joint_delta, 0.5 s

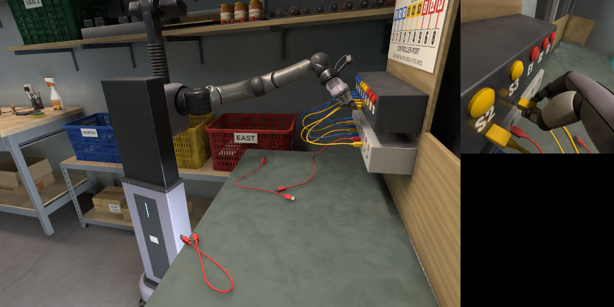R joints 93 27 -110 82 74 -62 72, 171 -716 297, 13 -58 -80, -98 -22 0, 2, tips 14 29 104, 13 49 104, 6 38 52, -9 36 47. Torso joints 743. Base. Camera -776 -795 521, 79 48 -39, 49 -87 -7

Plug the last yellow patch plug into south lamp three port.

R502515503473498501514498t505534481i508466478m500500500r500500500
